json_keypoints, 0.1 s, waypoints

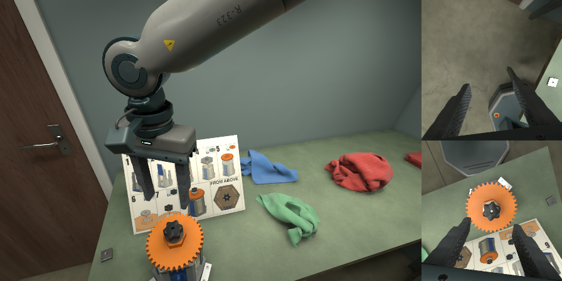R 402 68 321, 0 0 -100, 33 94 0, 70. L 402 540 268, 0 0 -100, 63 -78 0, 70. Base. Camera 143 -4 625, 84 -7 -54, -8 -100 0
{"right": {"points": [402.0, 68.1, 440.8, 386.7, 25.5, 321.0, 416.5, 110.4, 320.7]}, "left": {"points": [402.9, 540.2, 387.5, 430.8, 505.4, 267.4, 374.1, 575.0, 267.7]}, "base": [0.0, 0.0, 0.000]}

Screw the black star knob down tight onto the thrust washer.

{"done": true}
